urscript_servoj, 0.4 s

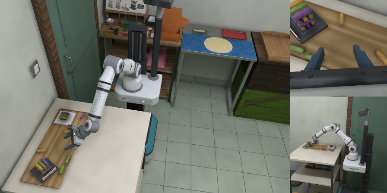R joints 11 44 86 -65 47 -81, 702 -271 919, 19 -71 -68, -91 -38 15, 65. Torso joints 450. Base. Camera 1472 268 2180, -70 -8 -71, -16 99 5
servoj([0.1843, 0.7670, 1.5094, -1.1344, 0.8273, -1.4115])
rq_move(105)
set_torso([0.450])
set_base([0.000, 0.000, 0.0000])

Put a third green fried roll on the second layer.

servoj([0.1081, 0.9840, 1.1940, -1.0757, 1.0932, -1.2244])
set_base([0.000, 0.000, 0.0005])
